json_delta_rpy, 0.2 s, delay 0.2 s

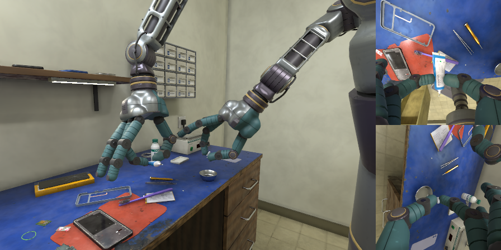R 502 357 120, 32 54 -78, 39 67 62, 2, tips 0 -18 230, 37 125 232, 0 13 233, -37 124 232. L 401 579 119, -15 -7 -99, 58 -82 -4, 19, tips 0 27 208, 37 -141 224, 0 -20 212, -37 -140 224. Camera -229 556 336, 98 -15 -14, -15 -99 1

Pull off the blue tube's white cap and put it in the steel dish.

{"right": {"position": {"x": 5.1, "y": -1.1, "z": -5.8}, "rotation": {"roll": -5.3, "pitch": 3.1, "yaw": -0.4}, "grip": 0.00}, "left": {"position": {"x": -22.3, "y": 9.1, "z": -12.3}, "rotation": {"roll": 1.0, "pitch": -0.7, "yaw": -5.5}, "grip": 0.02}}
